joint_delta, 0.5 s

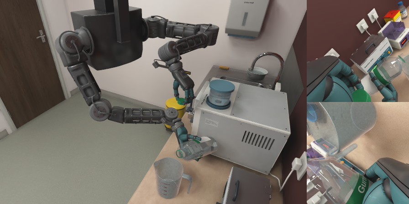R joints 25 0 -59 71 127 65 71, 616 4 175, 95 -1 31, 30 -31 -90, 74, tips 13 3 126, 21 95 127, 4 90 125, -13 90 122. L joints 88 34 -90 122 51 -90 90, 471 40 347, 0 0 -100, -100 -3 0, 27, tips 16 -27 124, 24 -69 125, 6 -68 124, -10 -43 56. Torso joints 543. Base. Camera 923 -544 826, -61 56 -56, 67 74 1

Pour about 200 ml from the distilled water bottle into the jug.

R501500501501501499500485t503531498i499485502m501488499r500494500 L500500500499500500500485t503471489i499515495m500513495r500500500 B500500500
